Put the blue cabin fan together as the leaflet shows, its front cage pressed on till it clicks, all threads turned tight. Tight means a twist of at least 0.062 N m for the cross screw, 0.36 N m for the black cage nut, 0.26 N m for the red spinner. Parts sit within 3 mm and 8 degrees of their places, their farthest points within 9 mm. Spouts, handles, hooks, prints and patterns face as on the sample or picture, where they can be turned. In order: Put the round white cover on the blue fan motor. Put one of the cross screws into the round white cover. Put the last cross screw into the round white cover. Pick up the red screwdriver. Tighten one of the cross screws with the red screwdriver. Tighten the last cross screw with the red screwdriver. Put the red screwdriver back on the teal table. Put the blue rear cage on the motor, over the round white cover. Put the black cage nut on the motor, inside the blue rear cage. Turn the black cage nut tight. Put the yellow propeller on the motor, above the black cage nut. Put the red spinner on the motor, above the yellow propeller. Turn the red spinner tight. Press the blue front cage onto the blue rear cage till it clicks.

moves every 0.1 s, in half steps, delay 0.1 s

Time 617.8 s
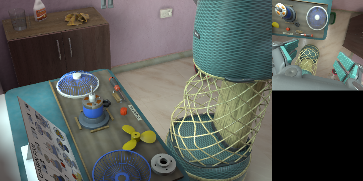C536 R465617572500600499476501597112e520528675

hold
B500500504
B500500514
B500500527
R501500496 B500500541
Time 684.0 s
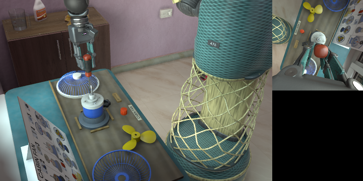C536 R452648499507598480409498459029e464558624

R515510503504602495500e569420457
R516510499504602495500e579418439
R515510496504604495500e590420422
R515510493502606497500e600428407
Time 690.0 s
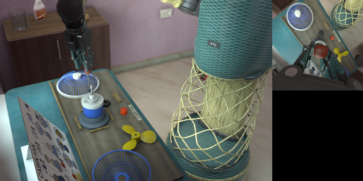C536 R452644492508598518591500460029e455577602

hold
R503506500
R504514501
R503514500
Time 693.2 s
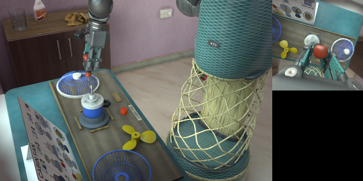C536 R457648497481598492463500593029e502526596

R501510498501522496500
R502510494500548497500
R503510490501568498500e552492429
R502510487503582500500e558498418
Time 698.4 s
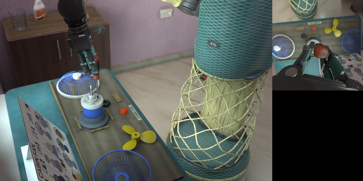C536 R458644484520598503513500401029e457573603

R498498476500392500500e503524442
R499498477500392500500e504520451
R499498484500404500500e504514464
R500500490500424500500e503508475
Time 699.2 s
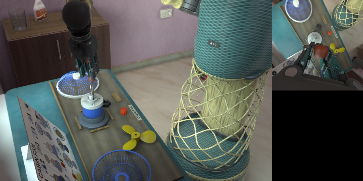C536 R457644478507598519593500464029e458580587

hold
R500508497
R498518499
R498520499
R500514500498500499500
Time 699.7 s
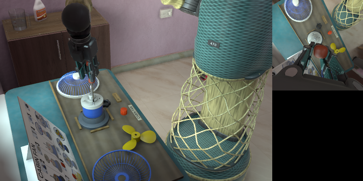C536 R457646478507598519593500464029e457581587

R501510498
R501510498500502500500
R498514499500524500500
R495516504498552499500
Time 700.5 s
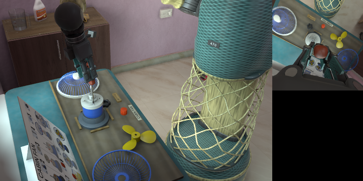C536 R455647480517598510552499415029e456580592

R499516512500610500500e499476549
R501516513500608500500e503472550
R503516512500606500500e508468546
R506516512502604501500e513462539
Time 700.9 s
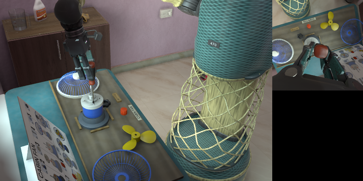C536 R455647482519598494475499403029e456574602

R507516510503604500500
R508516509503602500500
R511516508504602498500
R512516507504600498500e545436493
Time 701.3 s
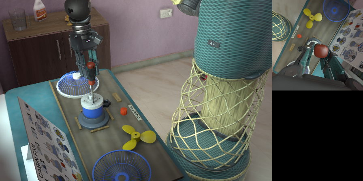C536 R457648484507598480411498455029e463560611

R512516504504598498500e551434481
R513516502505600496500e564430463
R514516501504602495500e576426447
R515516496504604495500e588426431
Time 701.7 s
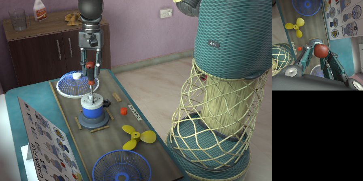C536 R459648485493598479404499527029e478544606

R515516493504606495500e596432417
R512516491504608495500e599444406
R510516490502610497500e599458402
R507516488502612497500e595474398
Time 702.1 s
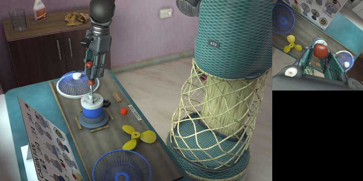C536 R461648483481598490451500587029e500530588

R505516486501614498500e591488396
R499518487501614498500e582502399
R497518488501614498500e571512403
R493518490500614500500e558522411
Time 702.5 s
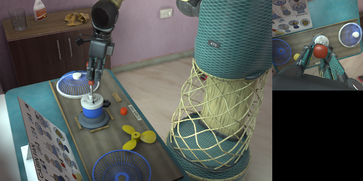C536 R462648480481598504521500598029e514528572

R492518491500612500500e547528416
R490518493502612501500e537532423
R489518495502612501500e526536430
R487518498502612501500e519536440
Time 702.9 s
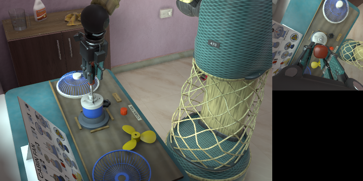C536 R460648478491598517586500551029e525532556

R487518501502612501500e512534449
R489516502500598503500e508528462
R490516503500578503500
R495516504500548503500
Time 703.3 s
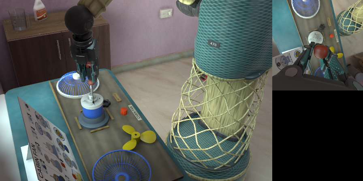C536 R457648478505598519598499478029e527538546

R499516502502520501500
hold
hold
R499504502
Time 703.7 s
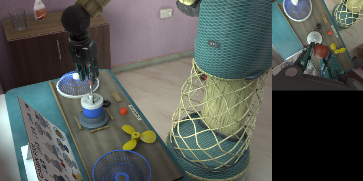C536 R457648478508598518593499464029e528540544

R499492502500496500500
R502482501500472500500
R508478499500444500500
R513486499500418500500e499476529
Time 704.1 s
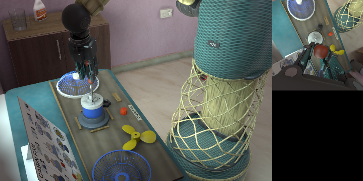C536 R458645478504598519599499484029e529538546

R513496499500400500500e492470541
R512500504500392500500e486468549
R514498505498390499500e480468557
R514498508500390497500e471470566
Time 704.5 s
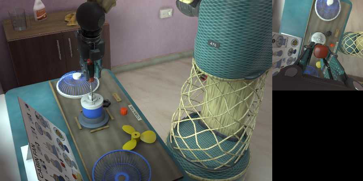C536 R460645478489598516581500558029e526531556

R510498510501390498500e458474574
R506500512501390498500e445478581
R505500514500390497500e433486587
R502500514500388497500e421496594
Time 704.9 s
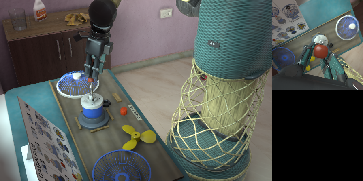C536 R462645481480598503512499599029e515527573

R499500514498388499500e409510597
R496500512498390499500e399526600
R495500511501390498500e392542597
R493500510501392498500e390558588
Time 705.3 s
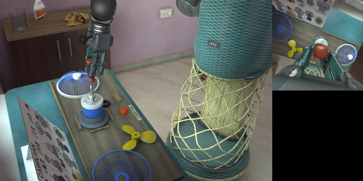C536 R461645483483598489443500582029e500529589

R490502507501394498500e394568581
R488502506498396499500e400578568
R488500503498398499500e411580554
R487500501500400500500e421582536
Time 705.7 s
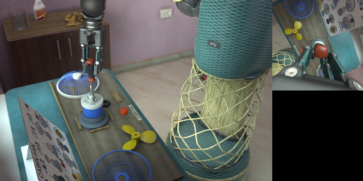C536 R459645485496598481402500518029e478543606

R490500497501400498500
R489502495501400498500
R490500493500398500500
R492500491498398499500e463564483
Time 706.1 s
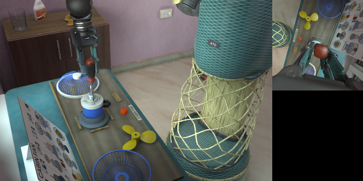C536 R456645484510598484415500447029e464559611

R495500489498398499500e469560472
R495500486500398500500e478550462
R498500486500398500500e487540453
R501500486500396500500e492534450
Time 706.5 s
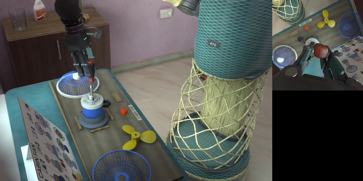C536 R454645482519598495476500403029e457572605

R503500485500392500500e498528449
R505500486500390500500e501524448
R508500486500388500500e503522452
R510498490500392500500e504516461
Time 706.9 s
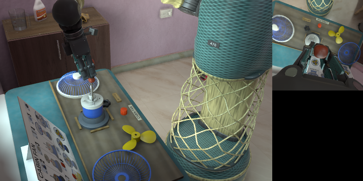C536 R455645479517598510553499415029e456578594

R510500493500408500500e505510469
R509498494500428500500e504506481
R507498498500458500500
hold
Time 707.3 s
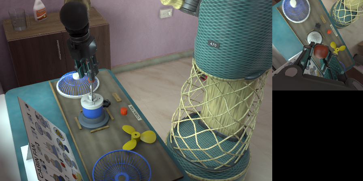C536 R457645478508598518592499462029e457581588

hold
R500500500
hold
hold
R504506501
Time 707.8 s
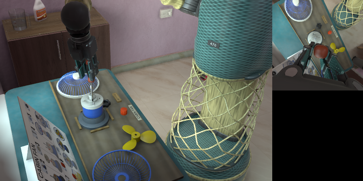C536 R457645478507598518593499464029e457581588

R505512504
R505514504
R502512501
R501510498
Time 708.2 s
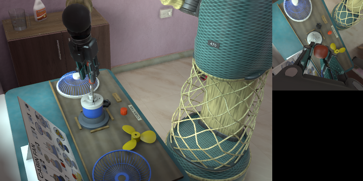C536 R457647478507598518593500464029e457581588

R501510498500504500500
R499512502500528500500
R495514504501556498500e492508514
R491514508500582497500
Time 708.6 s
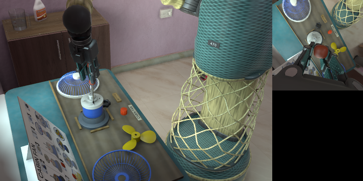C536 R457648479509598517587500451029e457581589

R490514510498602499500
R493514512500610500500e492490544
R495514514502612501500
R498516513503610500500
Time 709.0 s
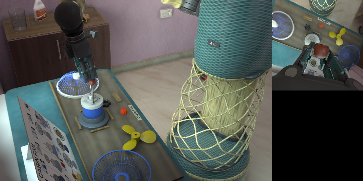C536 R455648480518598507541498409029e455580595

R499516514503608500500e504472545
R504514515503606500500e508468543
R505514514504604498500e514462535
R509514512506602499500e522454524
